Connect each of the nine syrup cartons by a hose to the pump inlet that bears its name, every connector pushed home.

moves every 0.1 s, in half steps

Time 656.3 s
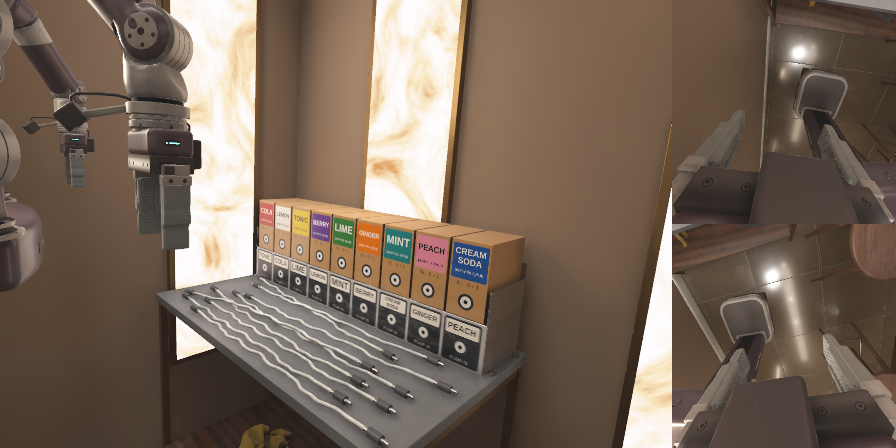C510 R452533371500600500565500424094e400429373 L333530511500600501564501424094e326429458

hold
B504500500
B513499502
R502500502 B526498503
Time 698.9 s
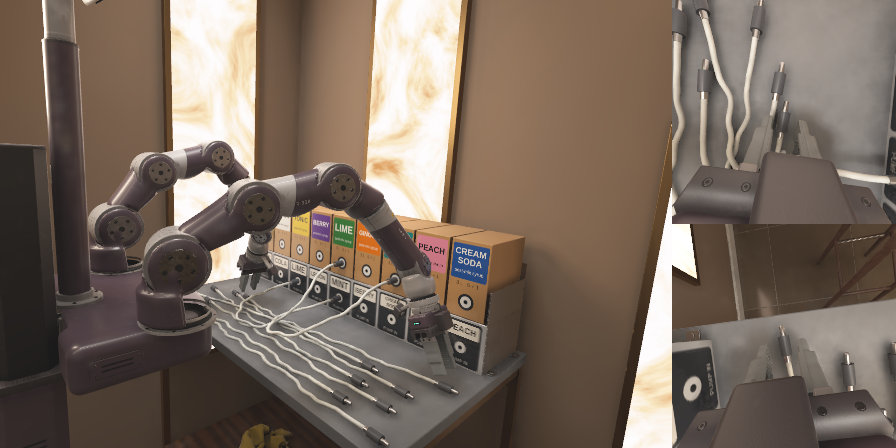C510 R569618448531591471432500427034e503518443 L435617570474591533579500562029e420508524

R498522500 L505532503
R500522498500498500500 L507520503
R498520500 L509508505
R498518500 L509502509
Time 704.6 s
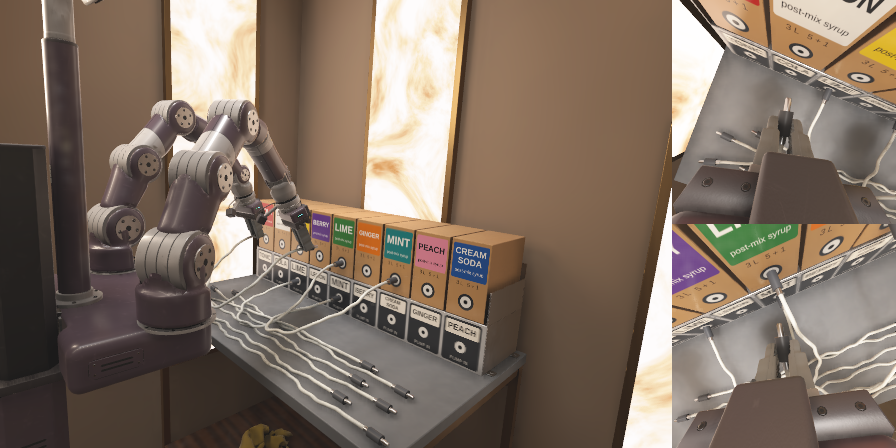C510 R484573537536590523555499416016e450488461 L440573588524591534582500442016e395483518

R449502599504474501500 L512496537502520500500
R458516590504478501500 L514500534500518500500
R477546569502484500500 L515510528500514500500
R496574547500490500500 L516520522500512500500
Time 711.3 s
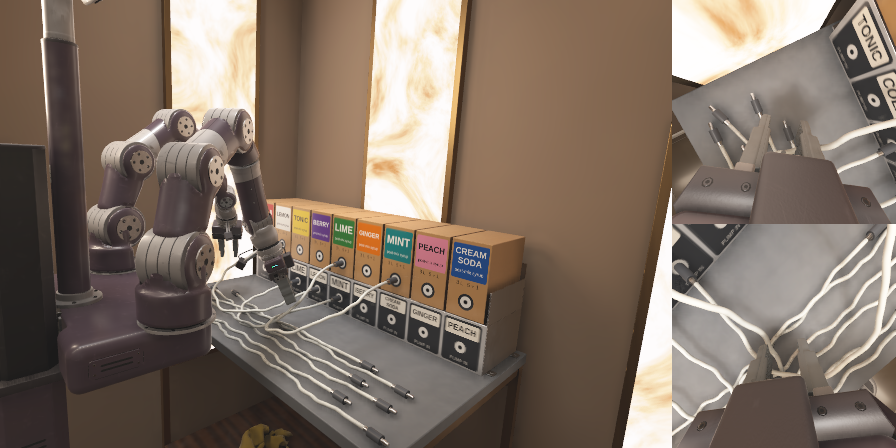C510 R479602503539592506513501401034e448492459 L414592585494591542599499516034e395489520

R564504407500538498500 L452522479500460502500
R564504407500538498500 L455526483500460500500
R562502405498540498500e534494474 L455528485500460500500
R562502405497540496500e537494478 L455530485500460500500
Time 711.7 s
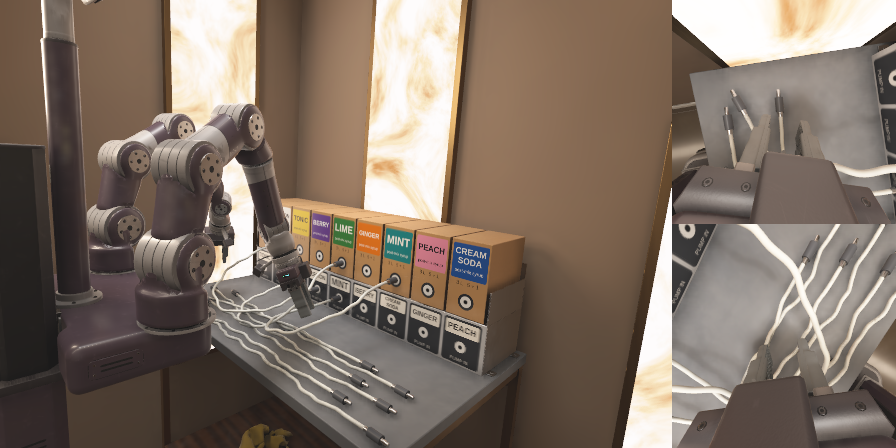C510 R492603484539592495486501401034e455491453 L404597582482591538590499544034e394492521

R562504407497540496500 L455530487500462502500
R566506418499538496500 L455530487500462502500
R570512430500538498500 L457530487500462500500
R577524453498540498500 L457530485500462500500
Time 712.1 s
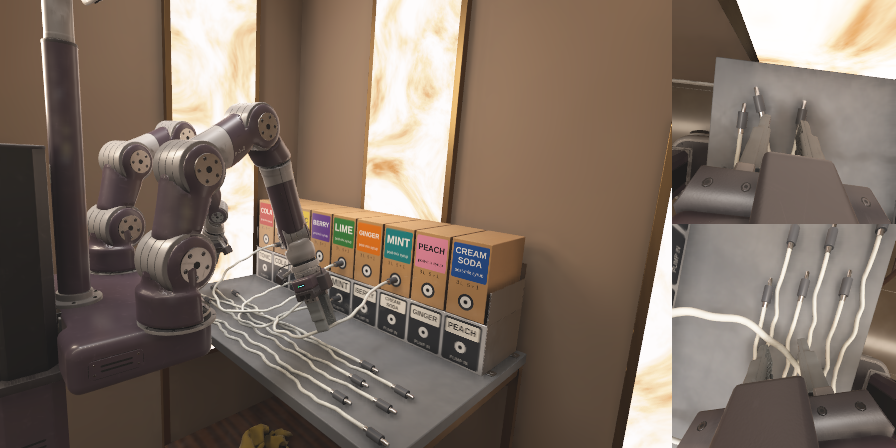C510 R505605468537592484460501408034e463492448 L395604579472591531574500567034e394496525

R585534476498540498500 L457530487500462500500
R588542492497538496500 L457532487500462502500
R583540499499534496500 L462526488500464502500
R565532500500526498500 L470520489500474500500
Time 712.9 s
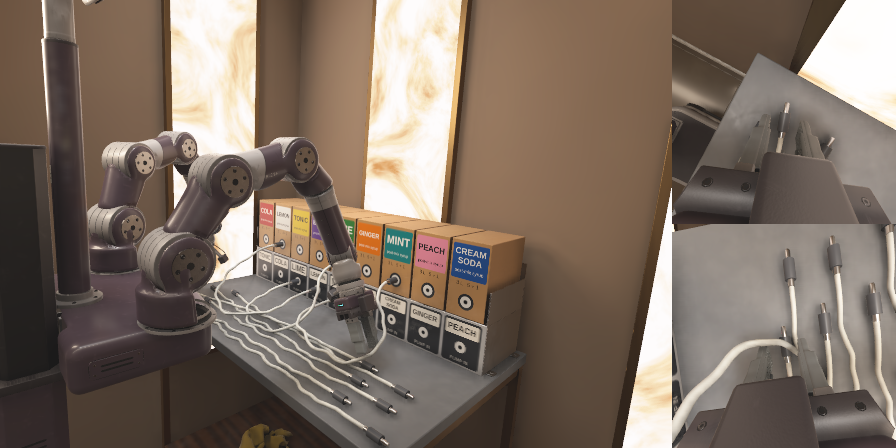C510 R528616466530591471431500427034e481506455 L384613576463591520547499588034e392502530

hold
hold
hold
R502508498500502500495 L502502498500500500497
R502516500500504500500 L502508500
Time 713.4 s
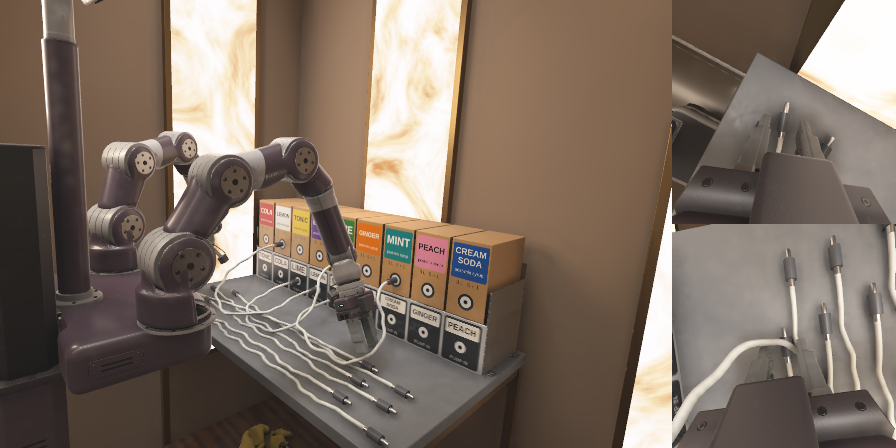C510 R528617466531591471431500427029e482507455 L384613576463591520547499588034e392503530

R502530500500506500500 L504514501
R502536500 L504518501498500500500
R502534500 L504522501
R504522501 L502522500e509518517
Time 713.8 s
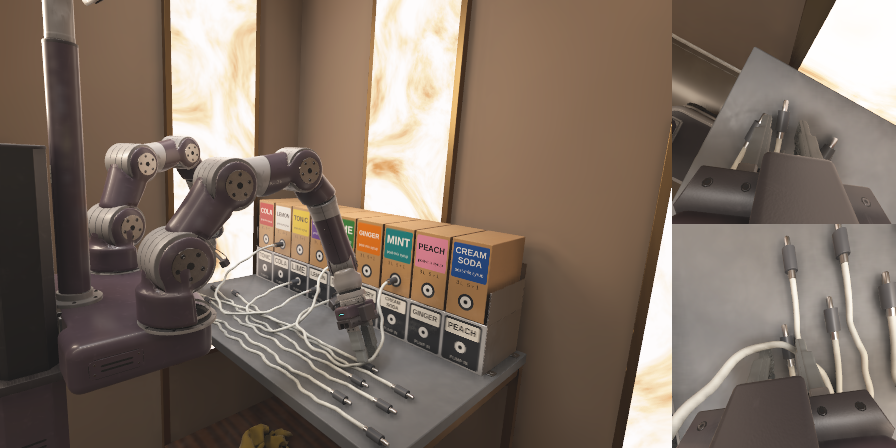C510 R529623467530591470429500429029e484512457 L385617577463591519547501588031e394506533

R507514503 L500520498e508516513
R509514507502502500500 L502520498e506514509
R509516505 L502518498e505516507
R506520501 L502514500e503512508
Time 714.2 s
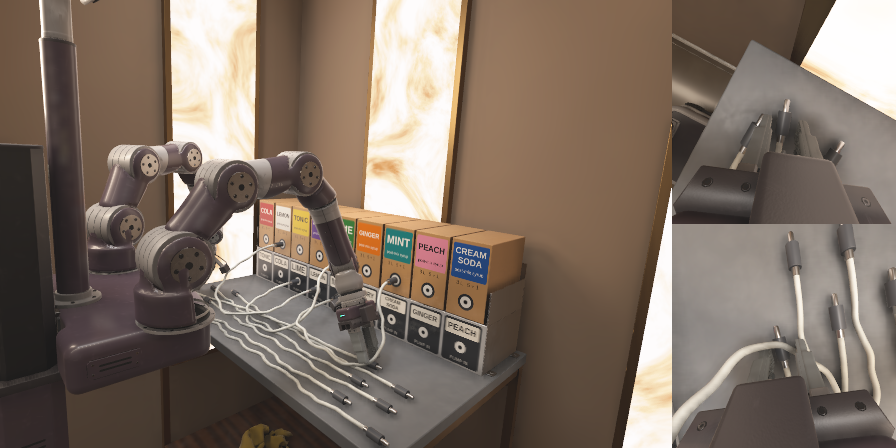C510 R529624468530590469429499429029e485514458 L385622577463591519547500588031e395509535

R503524495 L502512498
R499524492 L502510498
R496522488 L499506496
L500502498
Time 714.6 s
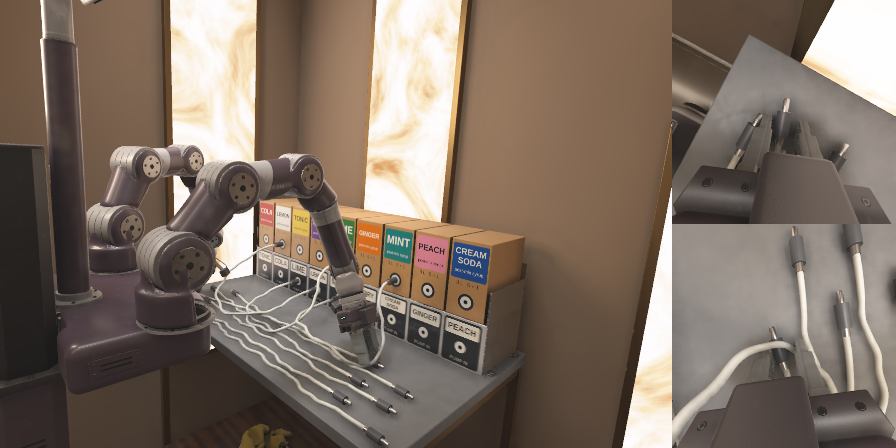C510 R530625469531590470429501429029e485514459 L385625577463591519547500588031e395511536

hold
hold
hold
R498520488500500502490 L502500498500500502469
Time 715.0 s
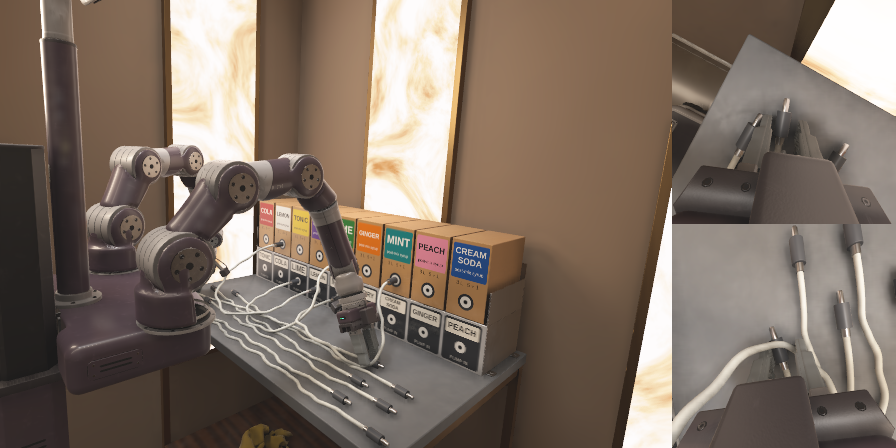C510 R530625469531590470429501429029e485514459 L385625577463591519547500588030e395511536

R498520488500500502490
R498520488500502502490 L499500496
R501520492500502500490
R501520492500500500490
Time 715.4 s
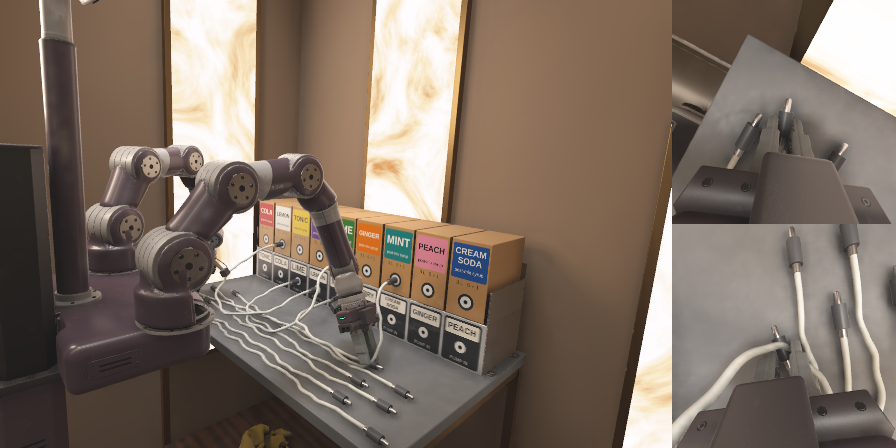C510 R529625468530590469429500430018e485515459 L385625577463591520547500588016e395511536

R501520494502500500491
R501522494502500502491
R501522494502500502491
hold
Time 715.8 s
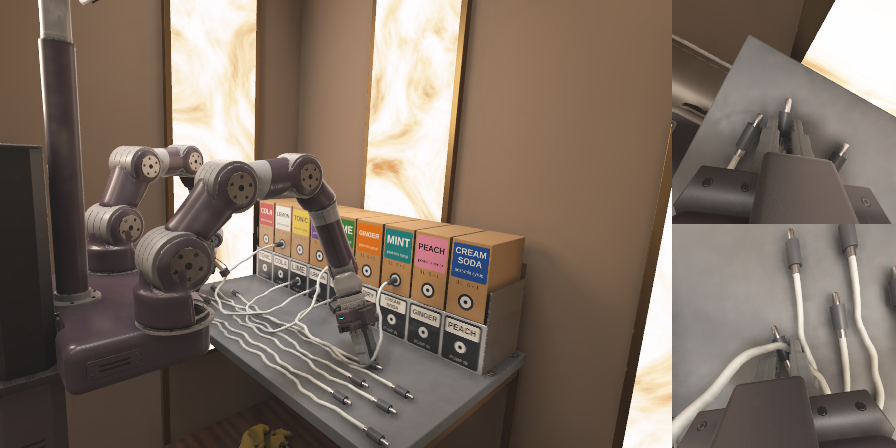C510 R529625468531590469429500430017e485514459 L385625577463591520547500588016e395511536

hold
hold
R504514497502496502500 L502494498500504500500
R503500495502490502500 L502484498500510500500
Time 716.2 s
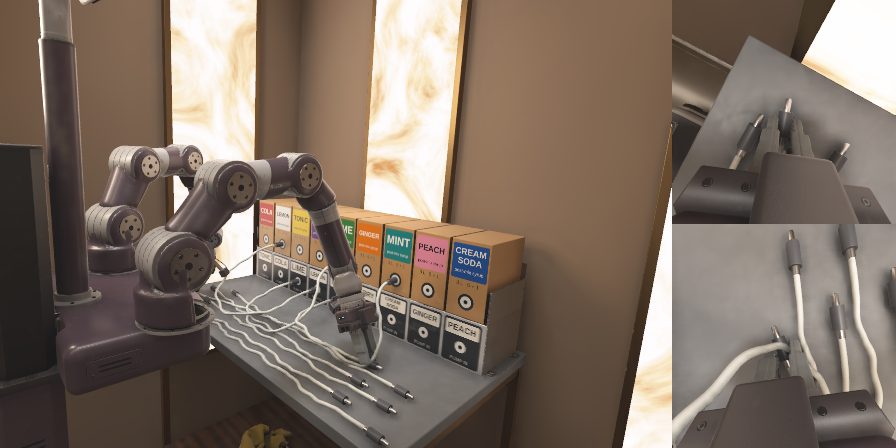C510 R529625468531590470430500428017e484514458 L385624577463591520549500587016e395511536

R497472494502486502500 L502466500500514500500
R488440488502484500500 L502450498500518500500
R474416480500484500495 L499436492500518500500
R465404473500486500500 L496428488500516500500
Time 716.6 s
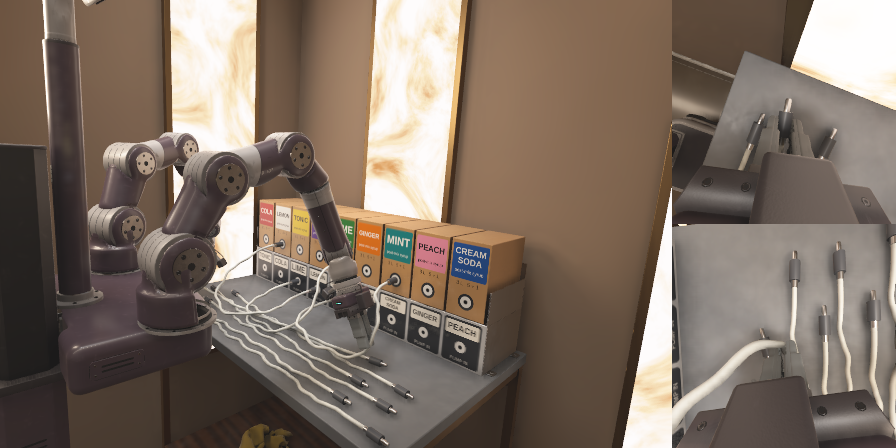C510 R526612465534591474439500421007e479504453 L385613576466591525559500581016e393503530

R459400470500490500500 L496422486500512500500
R452402465500492500500 L495420485498510500500
R444414456500490502500 L493420483498510500500
R436430445498490502500 L489424480500510500500
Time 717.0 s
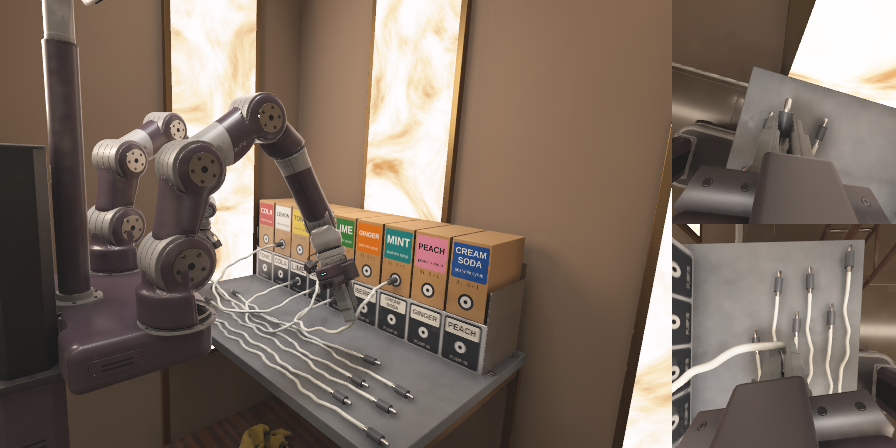C510 R516593459536591478445501416007e466488441 L384597573468591528566500575016e388491520

R428442433498490500500 L480426475500514500500
R423450423498490500500 L477428471498518500500
R425456423498490502500 L481434469500522500500
R436462440496488503500 L495442468500524500500
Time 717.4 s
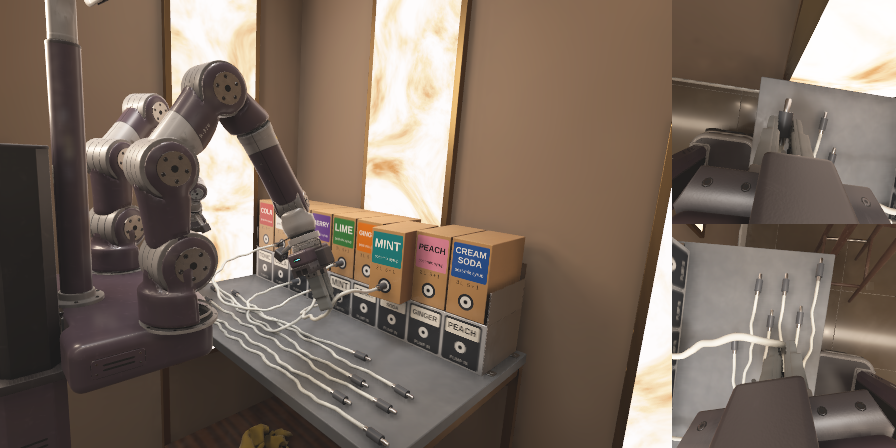C510 R502583447538591482454502411007e450478426 L381583568473591532575499566016e382481507

R470470491498480500500 L531460479500528500500
R498482535498474500500 L566478493498534500500
R516488562498470502500 L587492500498538500500
R522490571498466502500 L597494498498540500500
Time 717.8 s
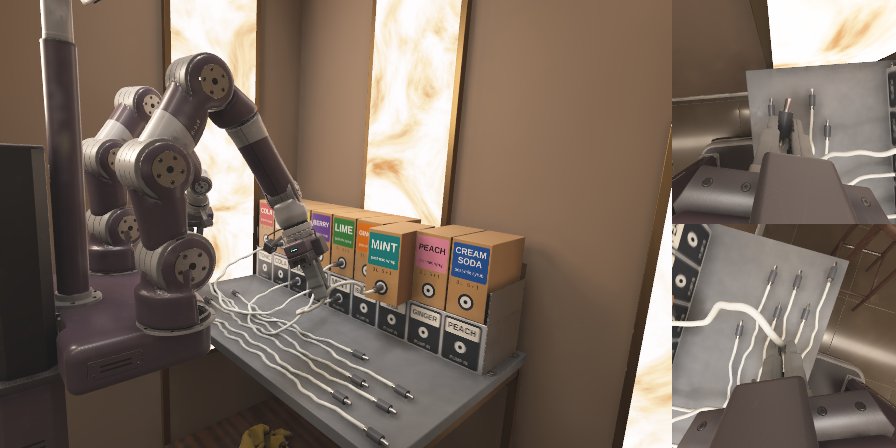C510 R501579452540591488470500405007e446476423 L391579566479590537588501548016e382478500

R522492573500466500500 L601494496500540498500
R522492573500466500500 L600494494500540498500
R522490575502464500500 L601494496500540498500
R522490575502464500500e524492537 L601494496498540498500e517504505
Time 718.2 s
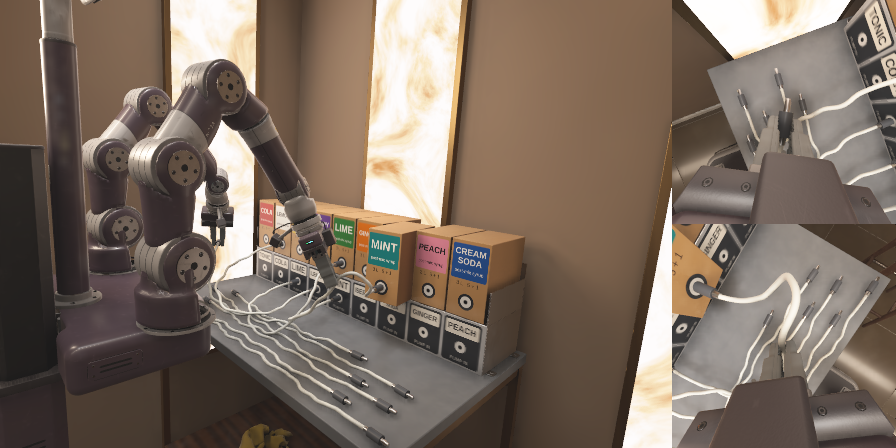C510 R506577469542591499498500400007e450477429 L414577565491590542598501518016e387479501

R520492574502464500500e516492524 L601494496498540498500e532500511
R518492572500466498500 L600494494500540498500
R515492568500468498500 L600496490500540498500
R511492567500468500500 L601492486500540498500
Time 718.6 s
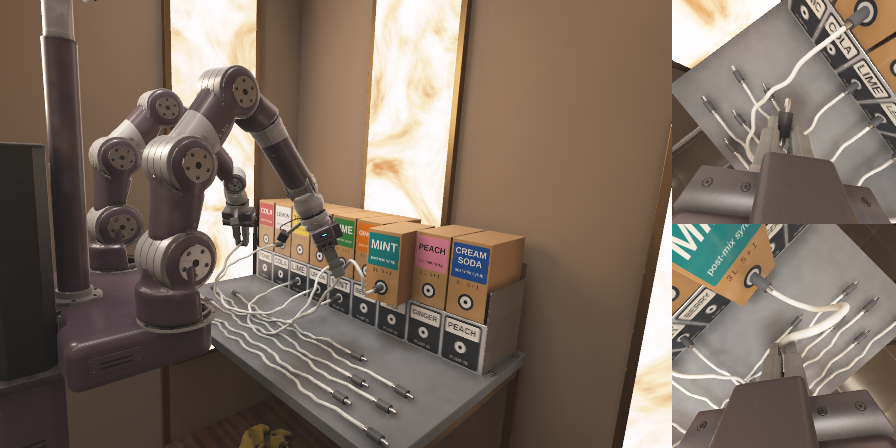C510 R509576483542591507518499402007e454478436 L432576564501591542600501494016e394479502

R507490566502468500500 L601492484498540498500
R504490562502470500500 L598492482498540498500
R504490562502472500500 L598492482500540498500
R504490562500472500500 L598492480499540496500
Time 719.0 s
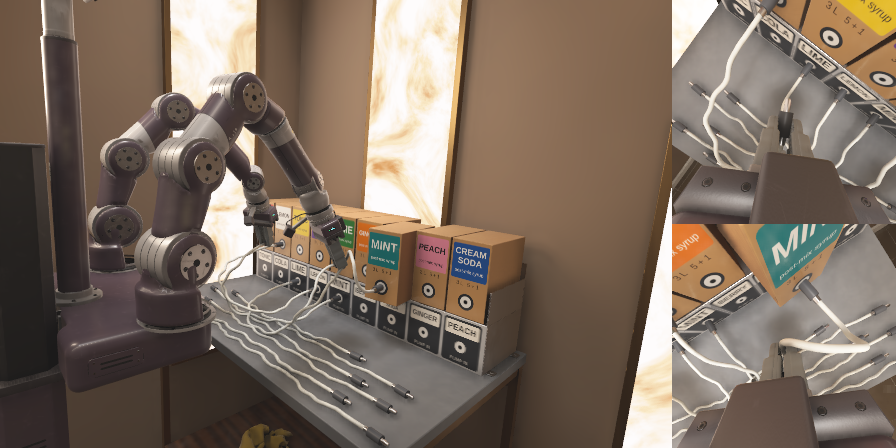C510 R511574498538591517542500409007e457479441 L455574560515591539593501462016e401481504

R502490562500470500500 L598492480500540498500
R502492562502470500500 L596494480500540498500
R505504558502472500500 L590498483498538498500
R508518551502476500500 L579504487498532498500
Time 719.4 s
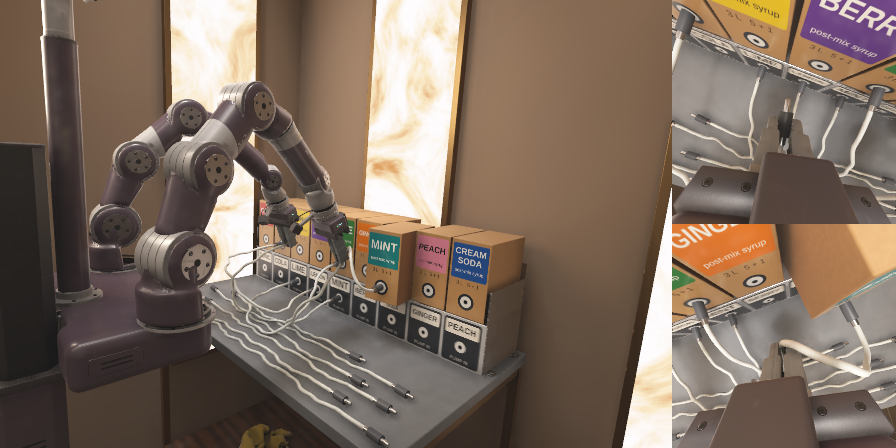C510 R511574510534591524557500418007e460482447 L471573557524591534581501441016e409484505

R511548541500482500500 L560514496500524498500
R515576530500488498500 L539522506500516498500
R518598523502492498500 L524528512500510498500
R518606521502494500500 L516528514500506498500
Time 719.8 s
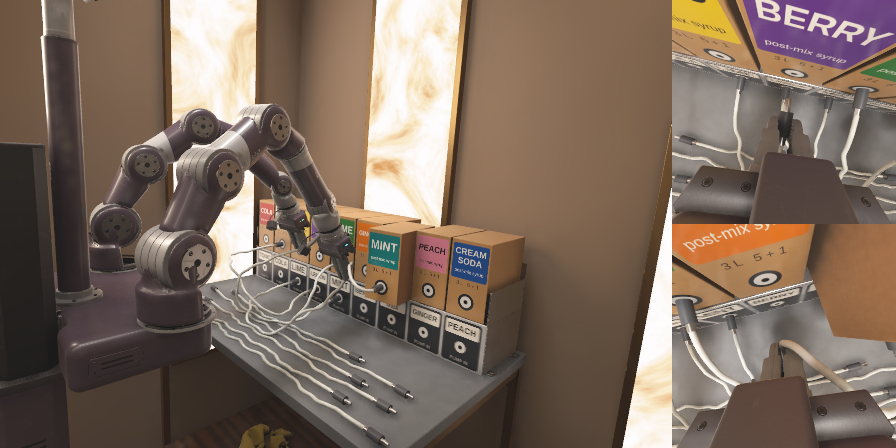C510 R515591518532591528566500424007e466490456 L481578558529591530572500430016e415489509

R519604517502496500500 L514526510
R519600515502496498500 L511522508500504500500
R514588514502496498500 L509520509500504500500
R512572512502496500500 L508518509
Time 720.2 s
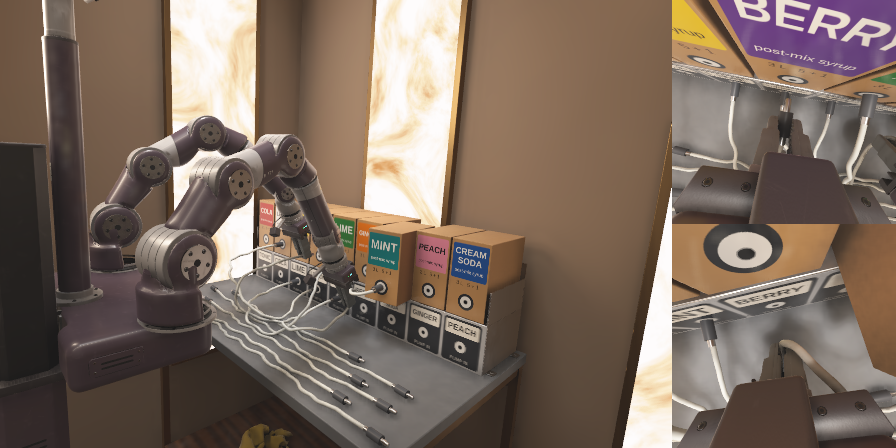C510 R518611521531591528568500426007e473504465 L484583561530591529570500429016e418493512

R508550509 L507512505502502498500
R505530505502498500500 L504508501
R502512502
R500504500500498500500 L500500500500500500500
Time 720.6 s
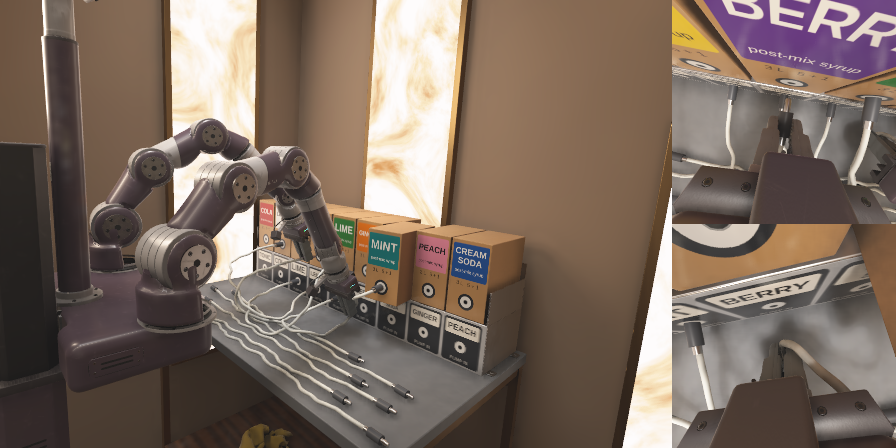C510 R520617522531591529568500427007e476510467 L485585561531591529569500428016e419494513

hold
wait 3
R498498498
L498498500
hold
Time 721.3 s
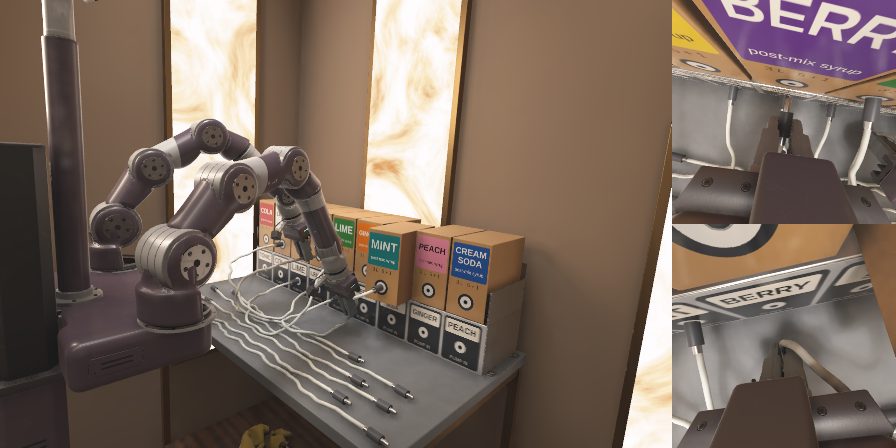C510 R520617522531591529569500427007e476510468 L485585561530591529569500428016e419494513

L498498500
hold
hold
R498500500500500500527
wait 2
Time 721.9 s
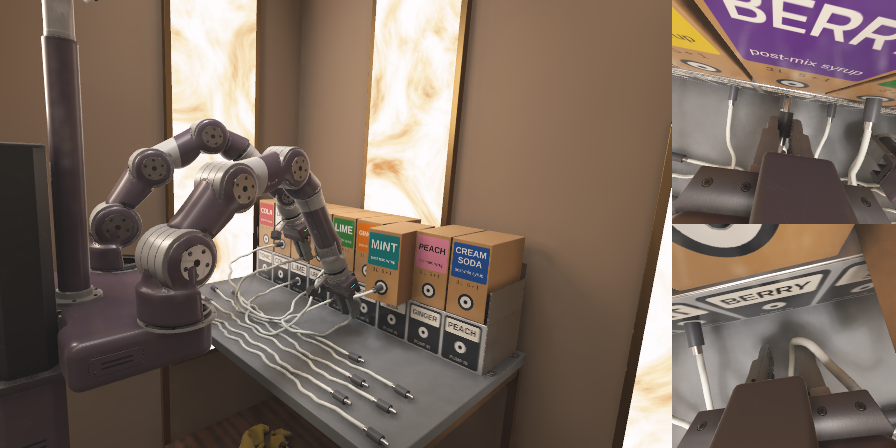C510 R520617522531591529569500427034e476511468 L485585562530591529569500428016e419494513

hold
R497494496
R495488495
R492478491
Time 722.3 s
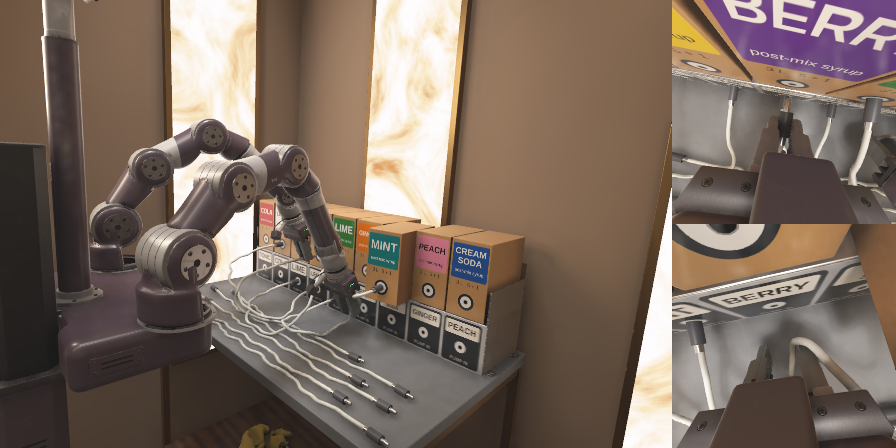C510 R519615521531591529569500427034e476510467 L485585562530591529569500428016e419494513

R486468488
R483458484
R481454483
R481448483
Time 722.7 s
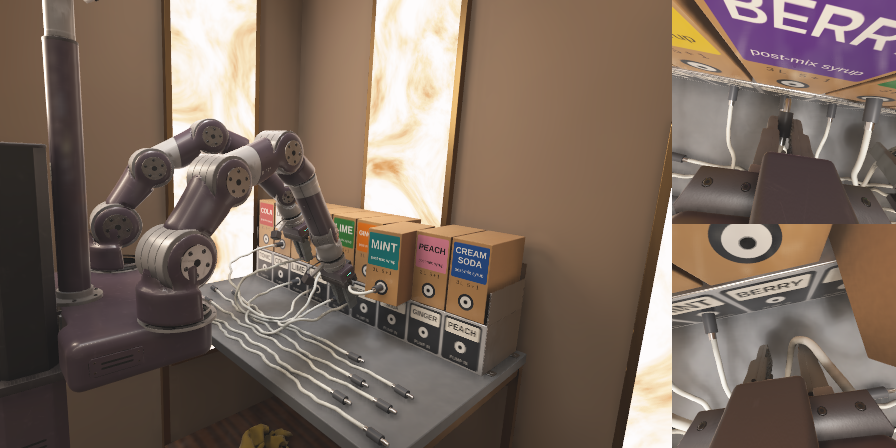C510 R516607519531590529569500427034e473503463 L485585562530591529569500428016e419494513

R483442481
R482432477502500500500
R481424473
R483420470502500498500
